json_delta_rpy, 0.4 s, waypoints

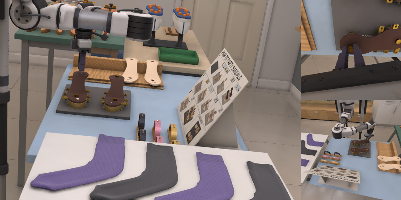R 401 267 111, 0 0 -100, 26 -97 0, 15. Base. Camera 543 -1630 687, 7 94 -34, 99 -4 12

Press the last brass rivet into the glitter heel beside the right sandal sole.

{"arm": {"position": {"x": 1.0, "y": 0.9, "z": -8.7}, "rotation": {"roll": 0.1, "pitch": 0.0, "yaw": 0.0}, "grip": 0.06}, "base": {"forward": -0.1, "left": 0.2, "turn_left": 0.0}}
